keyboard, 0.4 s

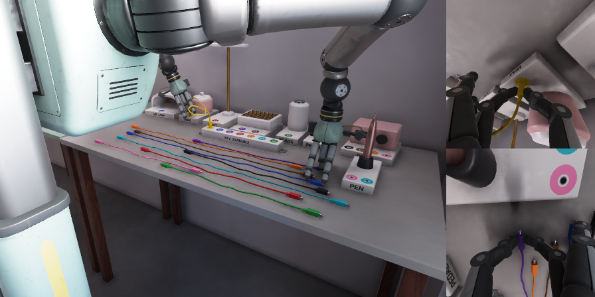R 300 383 766, 0 100 -1, -52 -1 -85, 7, tips 0 -13 144, 23 92 138, 0 12 146, -23 93 137. L -157 345 1275, 40 91 -6, -9 11 99, 4, tips 0 12 143, 23 -78 145, 0 -10 146, -23 -84 143. Base. Camera 1180, 0 39 92, 100 1 0

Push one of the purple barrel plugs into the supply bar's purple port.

R> x7 ring 0 -4 3 L> thumb 0 37 25 middle 0 -54 52 ring 0 5 3
